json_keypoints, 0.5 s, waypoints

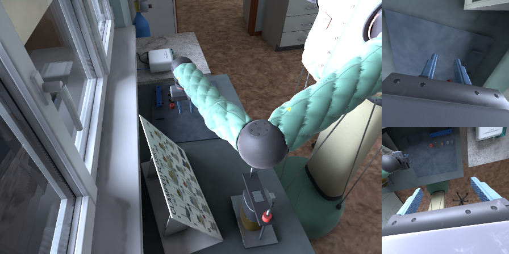R 633 -335 609, 0 0 -100, 0 -100 0, 110. L 698 -44 140, -1 1 -100, 100 -5 -1, 38. Camera 792 831 882, -9 -72 -69, -99 17 -4
{"right": {"points": [633.6, -335.0, 729.1, 633.4, -269.9, 609.1, 633.4, -399.9, 609.0]}, "left": {"points": [699.3, -45.2, 259.7, 727.3, -45.9, 139.5, 669.5, -43.0, 139.9]}}

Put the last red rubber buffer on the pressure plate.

{"right": {"points": [633.9, -335.4, 728.9, 633.7, -270.2, 609.0, 633.7, -400.2, 608.8]}, "left": {"points": [748.7, -221.4, 208.1, 777.4, -222.7, 88.1, 719.5, -219.8, 88.2]}}
